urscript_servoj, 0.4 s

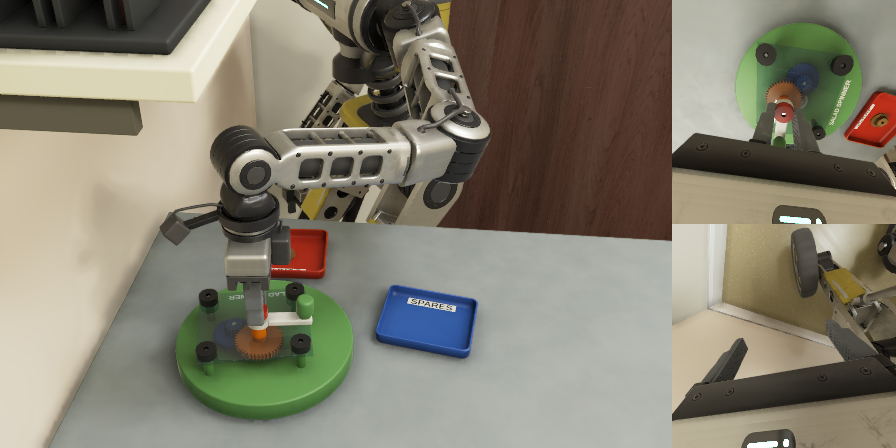R joints -42 9 -1 83 9 -41 0, 42 -271 459, 0 0 -100, 0 100 0, 110. L joints 69 69 -56 73 -101 102 154, 450 512 945, 0 0 -100, -44 -90 0, 24. Torso joints 377. Base. Camera 660 1136 1532, -37 -73 -58, -89 45 0
servoj([-0.7322, 0.1619, -0.0242, 1.4478, 0.1617, -0.7136, 0.0048]) # right
rq_move(0) # right
servoj([1.2095, 1.2092, -0.9730, 1.2774, -1.7714, 1.7768, 2.6952]) # left
rq_move(199) # left
set_torso([0.377])
set_base([0.000, 0.000, 0.0000])

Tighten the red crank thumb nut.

servoj([1.2152, 1.2107, -0.9820, 1.2768, -1.7670, 1.7736, 2.2722]) # left
rq_move(255) # left
